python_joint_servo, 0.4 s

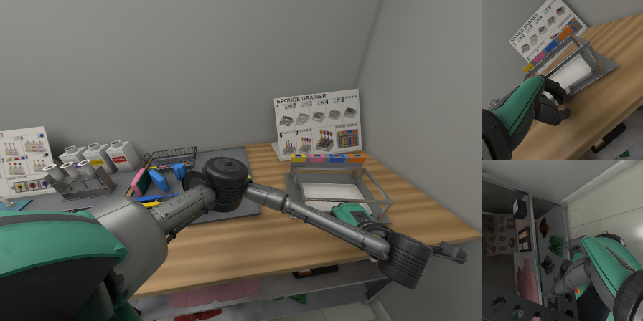R joints -53 5 13 81 139 -52 -28, 72 -222 583, 55 83 -9, 57 -45 -69, 96, tips 15 -12 123, 21 106 124, 4 106 125, -13 107 122, -28 104 102. L joints 82 8 -98 93 23 -103 111, 520 -37 826, 26 13 -96, -87 -40 -29, 16, tips 15 -31 124, 24 -63 125, 6 -62 125, -10 -41 66, -22 -39 60. Torso joints 217. Base. Head 32 28. Camera 147 48 1283, 67 47 -58, 52 -85 -8
right.servo_j([-0.920, 0.091, 0.226, 1.418, 2.419, -0.909, -0.485])
right.gripper.move(0.096)
right.move_thumb(0.015, -0.012, 0.123)
right.move_index(0.021, 0.106, 0.124)
right.move_middle(0.004, 0.106, 0.125)
right.move_ring(-0.013, 0.107, 0.122)
right.move_little(-0.028, 0.104, 0.102)
left.servo_j([1.431, 0.135, -1.712, 1.629, 0.399, -1.797, 1.940])
left.gripper.move(0.016)
left.move_thumb(0.015, -0.031, 0.124)
left.move_index(0.024, -0.063, 0.125)
left.move_middle(0.006, -0.062, 0.125)
left.move_ring(-0.010, -0.041, 0.066)
left.move_little(-0.022, -0.039, 0.060)
torso.move(0.217)
base.move(0.000, 0.000, 0.000)
head.move(0.559, 0.488)

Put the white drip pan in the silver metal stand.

right.servo_j([-0.919, 0.091, 0.226, 1.418, 2.419, -0.910, -0.485])
left.servo_j([1.442, 0.118, -1.680, 1.701, 0.416, -1.889, 1.946])
left.gripper.move(0.041)
left.move_thumb(0.015, -0.017, 0.124)
left.move_index(0.024, -0.076, 0.125)
left.move_middle(0.007, -0.079, 0.125)
left.move_ring(-0.010, -0.041, 0.065)
left.move_little(-0.021, -0.039, 0.060)
head.move(0.557, 0.488)
